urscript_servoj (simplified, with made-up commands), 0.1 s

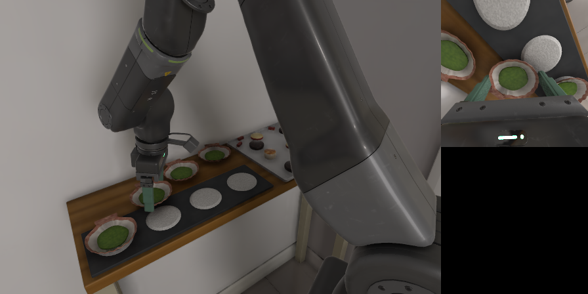R joints -1 40 92 7 41 -40, 556 -33 38, 11 9 -99, -59 81 0, 93. Torso joints 482. Base. Camera 104 265 443, 54 -68 -49, -80 -60 -6
servoj([-0.0260, 0.7001, 1.6026, 0.1256, 0.7240, -0.6938])
rq_move(39)
set_torso([0.482])
set_base([0.000, 0.000, 0.0000])

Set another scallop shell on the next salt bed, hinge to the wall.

servoj([-0.0644, 0.6384, 1.7262, 0.1301, 0.6628, -0.6640])
rq_move(41)
